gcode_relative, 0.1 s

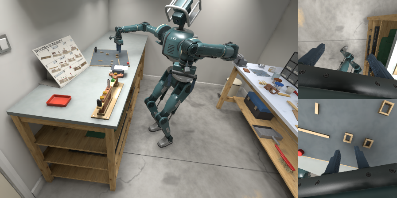R 387 -521 89, 1 1 -100, 25 -97 -1, 35. L 352 535 268, -1 0 -100, 71 -71 -1, 110. Base. Camera 848 1105 690, -39 -71 -58, -90 42 10

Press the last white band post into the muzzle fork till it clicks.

T1 G91 G1 X-5.7 Y-22.8 Z-3.9
